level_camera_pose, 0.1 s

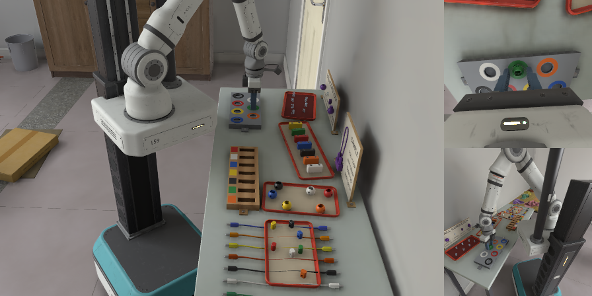R 122 810 1515, 0 100 -1, -4 -1 -100, 36. Base. Camera 846, 0 56 83, 100 0 0
R530702629500600499496499400036 B500500500

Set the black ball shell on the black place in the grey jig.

R530701629500600500496500400036
